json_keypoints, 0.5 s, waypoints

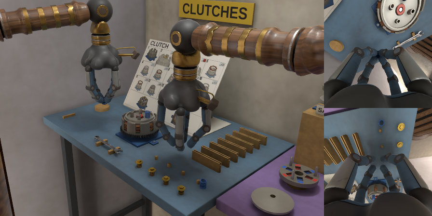R 552 -1 906, 1 1 -100, -34 94 1, 26, tips 0 -23 179, 23 0 179, 0 23 178, -23 0 179. L 625 338 945, 0 0 -100, -10 -100 0, 12, tips 0 16 178, 16 0 178, 0 -15 178, -15 0 178. Base. Camera -146 -354 1307, 80 48 -36, 52 -86 1
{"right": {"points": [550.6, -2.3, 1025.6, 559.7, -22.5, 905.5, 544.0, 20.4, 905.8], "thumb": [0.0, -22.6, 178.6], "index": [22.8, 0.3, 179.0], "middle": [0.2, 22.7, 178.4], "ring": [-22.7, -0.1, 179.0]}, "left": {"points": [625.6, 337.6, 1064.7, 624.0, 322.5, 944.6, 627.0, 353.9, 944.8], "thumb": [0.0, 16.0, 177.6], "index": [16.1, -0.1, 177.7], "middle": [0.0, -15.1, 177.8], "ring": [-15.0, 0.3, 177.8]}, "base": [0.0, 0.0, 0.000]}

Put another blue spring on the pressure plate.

{"right": {"points": [501.4, -87.8, 1003.4, 507.5, -109.6, 883.3, 495.2, -65.7, 883.4], "thumb": [0.0, -22.8, 178.6], "index": [23.0, 0.3, 179.0], "middle": [0.3, 22.8, 178.4], "ring": [-22.9, -0.1, 179.0]}, "left": {"points": [638.2, 253.6, 1082.6, 630.5, 246.2, 962.7, 645.0, 259.9, 962.6], "thumb": [0.0, 7.0, 172.4], "index": [1.0, -0.1, 169.4], "middle": [0.1, 0.0, 168.7], "ring": [0.1, 0.0, 168.8]}}
